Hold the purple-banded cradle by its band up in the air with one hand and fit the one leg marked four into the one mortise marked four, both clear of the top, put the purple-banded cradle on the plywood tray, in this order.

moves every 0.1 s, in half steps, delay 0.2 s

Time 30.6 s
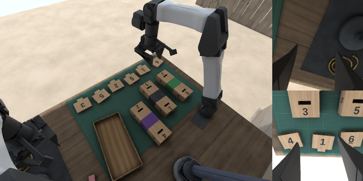C554 R532621387499600500433500425075 L433625276500600501434500425075

hold
R501502507500510500500 L504500510503498500500
R502502517500526500500 L509502525508496500500
R506504530499546501500 L515500543514494501500
R509506540499562501500 L521496559520492501500
R513508547499570501500 L528494567524492500500
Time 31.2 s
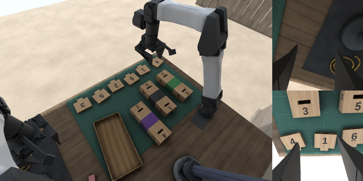C554 R532621390499600500423499436075 L435626280499600505436503423075

R513510550499574501500 L531490567526492498500
R514510552499574501500 L532490565524492497500
R516510556499576501500 L531490564524492497500
R518512559497576503500 L531488564523492496500
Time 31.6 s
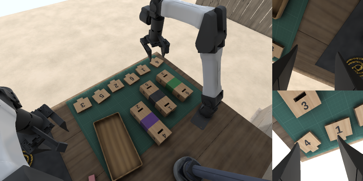C554 R535623398498600500404498471075 L439625290499598518439514422075

R519518563497576503500 L533486564524492494500
R524528565497576503500 L536484561523494493500
R526536568499574501500 L537482559523496493500
R525536561499568501500 L534482553520496493500
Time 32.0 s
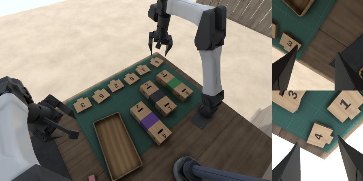C554 R538626410497600500402498520075 L445623302501595532444527422075

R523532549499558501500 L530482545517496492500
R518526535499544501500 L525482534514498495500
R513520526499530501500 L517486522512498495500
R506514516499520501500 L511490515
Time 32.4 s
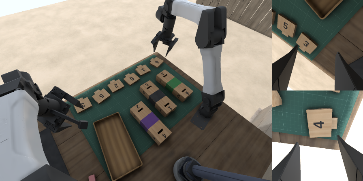C554 R543631420497600501418497558075 L451620311504590543447539425075

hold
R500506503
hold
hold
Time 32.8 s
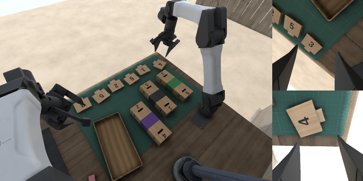C554 R545634423497600501425497566075 L453618313505589546448542426075

R506510489501486501500
R520522474503464503500
R526534466503452503500
R524544467504452502500
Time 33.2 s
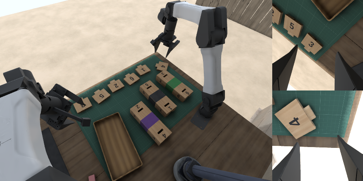C554 R546636421496600501419497559075 L453618313505589546448542426075

R518550478504466502500
R512550489
R504542496501494501500
R501528499500498500460
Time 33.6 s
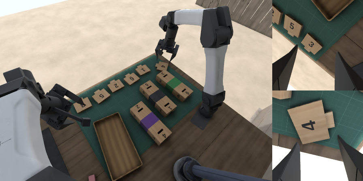C554 R550645416496600502408495539075 L453618313505589546448542426075

R500518497500498500460
R501510499500498500460
R501506499500498500460
R500506500500498500490
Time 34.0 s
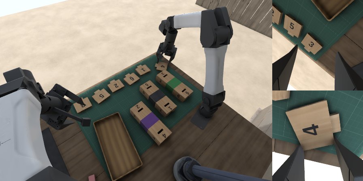C554 R550648416495600502408495539060 L453618313505589546448542426075

R501506499500500500490
R500506500500498500490
R501488501
R500458506499500499500
R486424496496502501500
R468400480494504505500
R441408456488506514500 L515492516507500496500
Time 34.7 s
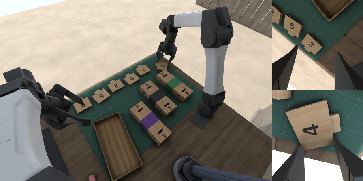C554 R550645416495600502408495539060 L453618313505589546448542426075

R413436430481510520500 L536482534515498492500
R398466414475512523500 L565466554523498487500
R392482407470514524500 L591450568531498480470
R393488400466514522500 L611440569534500475500
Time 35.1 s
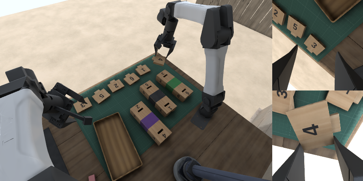C554 R540630409488599495410492542060 L455617316507587549449546427075

R398490393462514521500 L619438560533502471500
R407486388459514518500 L623442556530506470500
R414482384455514513500 L624450557527508470500
R426480389457512509500 L609474558518508475500
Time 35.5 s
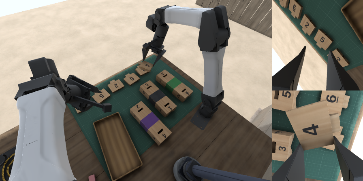C554 R519627389472592474416490553060 L477606329520571567459568440045

R441482402463510507500 L585506555511506485500
R460484426471508504500 L557526545505504493500
R474488448477506502500 L536530534502500496500
R486492470486504502500 L520522522
